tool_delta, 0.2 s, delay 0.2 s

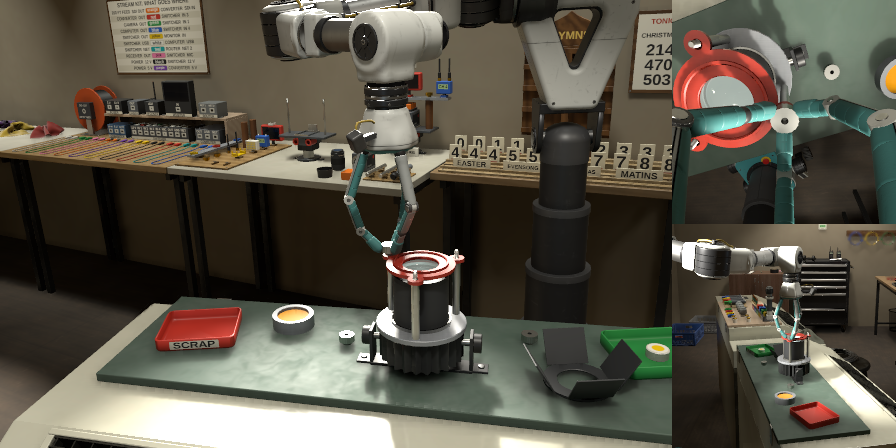R 62 328 868, 0 100 0, -45 0 89, 17, tips 0 -14 198, 13 8 199, -14 8 199. Base. Camera 1364, -2 32 95, 100 5 0

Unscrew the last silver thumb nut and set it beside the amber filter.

R498501499500500548503t500499500i502501500m498501501 B500500500
